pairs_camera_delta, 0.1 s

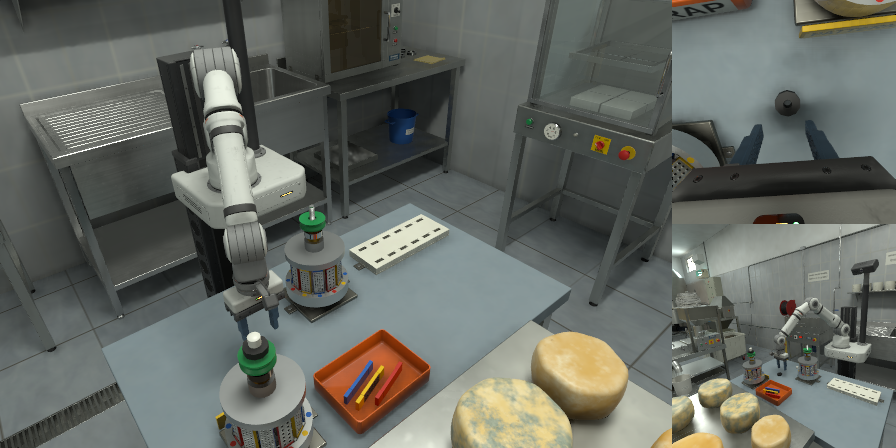R -159 221 993, 3 83 55, -80 35 -49, 56. Base. Camera 777, -4 -84 -54

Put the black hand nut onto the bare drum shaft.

position x=+8 y=+14 z=-17 rotation rx=-0.1 ry=+0.0 rz=+0.0 | base forward=+0 left=+0 turn_left=+0.0
